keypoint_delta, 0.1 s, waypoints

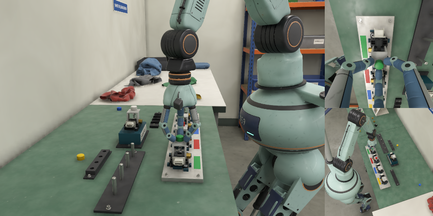R 44 286 730, 0 100 0, -81 0 59, 25, tips 0 -21 146, 18 11 146, -17 10 146. Base. Camera 364, 0 27 96, 100 2 0

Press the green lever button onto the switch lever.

R500498500504499497496499503t500498500i501500500m499500500 B500500500
